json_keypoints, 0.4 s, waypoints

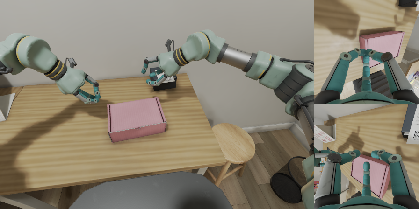R 623 -49 970, 35 67 -66, -25 -61 -75, 30, tips 0 -26 146, 18 10 146, -18 11 146. L 556 161 939, 16 -43 -89, 51 -74 44, 0, tips 0 6 147, 7 -5 146, -7 -5 147. Base. Head -8 46. Camera 106 -11 1342, 68 -10 -72, -14 -99 0
{"right": {"points": [581.4, -129.2, 1048.9, 629.2, -34.0, 988.4, 616.6, -64.2, 951.3], "thumb": [0.0, -25.9, 146.1], "index": [18.2, 10.4, 145.7], "middle": [-18.4, 10.8, 145.9]}, "left": {"points": [537.2, 212.2, 1045.8, 561.6, 153.6, 943.4, 551.3, 168.3, 934.5], "thumb": [0.0, 5.9, 146.6], "index": [6.6, -5.4, 146.3], "middle": [-6.9, -5.2, 146.8]}, "base": [0.0, 0.0, 0.000], "head": [-0.137, 0.804]}

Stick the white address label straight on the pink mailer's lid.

{"right": {"points": [589.5, -225.5, 990.1, 628.6, -111.7, 965.2, 641.7, -137.8, 921.7], "thumb": [0.0, -24.2, 146.3], "index": [21.0, 11.8, 146.9], "middle": [-21.0, 11.9, 146.8]}, "left": {"points": [537.1, 211.9, 1045.8, 561.4, 153.2, 943.5, 551.2, 167.9, 934.6], "thumb": [0.0, 2.3, 144.9], "index": [3.0, -3.0, 144.2], "middle": [-2.2, -2.7, 144.4]}, "base": [0.0, 0.2, 0.000]}
